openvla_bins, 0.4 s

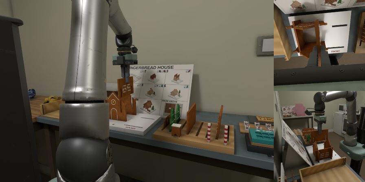R -53 -52 836, 4 98 18, 89 5 -46, 6. Base. Camera 299, -4 -98 -18

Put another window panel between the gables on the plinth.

128 139 130 128 128 128 12 128 128 128
